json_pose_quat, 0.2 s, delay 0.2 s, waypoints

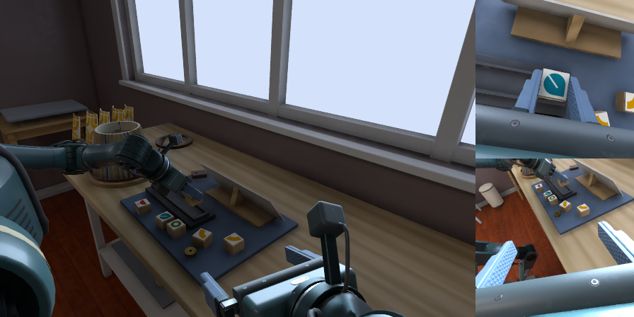R 332 -307 224, 27 88 -40, 95 -31 -2, 110. L 501 79 97, 67 -3 -74, -4 -100 0, 35. Base. Camera 128 -500 502, 62 67 -41, 74 -68 0
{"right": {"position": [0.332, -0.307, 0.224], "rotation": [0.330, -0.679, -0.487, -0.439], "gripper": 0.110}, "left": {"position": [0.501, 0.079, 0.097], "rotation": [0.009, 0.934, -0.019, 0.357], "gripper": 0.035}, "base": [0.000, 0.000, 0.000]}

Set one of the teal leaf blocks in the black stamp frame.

{"left": {"position": [0.501, 0.082, 0.097], "rotation": [0.005, 0.934, -0.009, 0.357], "gripper": 0.000}}
